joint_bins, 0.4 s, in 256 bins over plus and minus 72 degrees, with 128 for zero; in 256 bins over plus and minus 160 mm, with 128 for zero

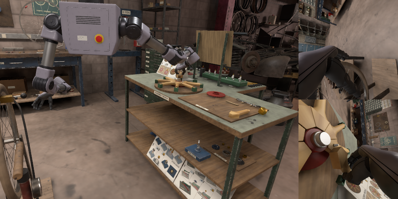R joints 30 52 56 90 -74 -119, 553 -616 893, 59 -15 -80, 25 97 1, 19, tips 15 30 124, 22 64 125, 5 64 125, -12 43 56, -28 40 51. L joints -20 12 95 -24 -95 69, 189 446 668, -52 1 -85, -22 -97 12, 96, tips 15 12 123, 26 -105 124, 5 -106 125, -16 -106 122, -40 -102 103. Torso joints 433. Base. Camera -1126 -298 1232, 94 -3 -33, -1 -100 4

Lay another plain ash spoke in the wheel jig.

128 127 126 128 128 127 13 128 128 128 128 128 128 128 128 128 128 128 128 128 128 128 128 128 128 128 128 128 255 128 128 128 128 128 128 128 128 128 128 128 128 128 128 128 128 128 128 128
